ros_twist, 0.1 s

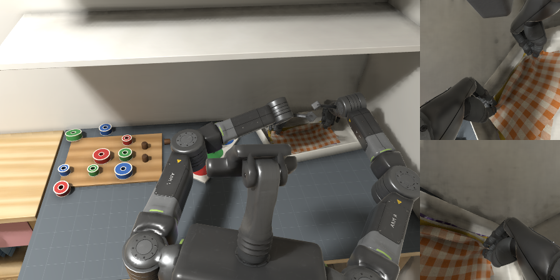R 813 -224 42, 14 2 -99, 98 13 14, 0, tips 15 32 124, 21 46 124, 4 46 125, -12 47 122, -28 49 109. L 740 -52 42, 14 0 -99, -99 0 -14, 0, tips 15 -38 125, 22 -50 125, 5 -50 125, -12 -47 122, -28 -49 110. Base. Camera -258 19 855, 73 13 -67, 19 -98 1

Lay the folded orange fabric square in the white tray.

right_twist: {linear: {x: 0.000, y: 0.000, z: 0.000}, angular: {x: 0.00, y: 0.00, z: 0.00}}
right_gripper: {position: 0.000}
right_thumb: {thumb_x: 0.000, thumb_y: 0.000, thumb_z: 0.000}
right_index: {index_x: 0.000, index_y: 0.000, index_z: 0.000}
right_middle: {middle_x: 0.000, middle_y: 0.000, middle_z: 0.000}
right_ring: {ring_x: 0.000, ring_y: 0.000, ring_z: 0.000}
right_little: {little_x: 0.000, little_y: 0.000, little_z: 0.000}
left_twist: {linear: {x: 0.005, y: 0.001, z: -0.003}, angular: {x: 0.00, y: 0.00, z: 0.00}}
left_gripper: {position: 0.000}
left_thumb: {thumb_x: 0.000, thumb_y: 0.000, thumb_z: 0.000}
left_index: {index_x: 0.000, index_y: 0.000, index_z: 0.000}
left_middle: {middle_x: 0.000, middle_y: 0.000, middle_z: 0.000}
left_ring: {ring_x: 0.000, ring_y: 0.000, ring_z: 0.000}
left_little: {little_x: 0.000, little_y: 0.000, little_z: 0.000}
cmd_vel: {linear: {x: 0.000, y: 0.000}, angular: {z: 0.00}}
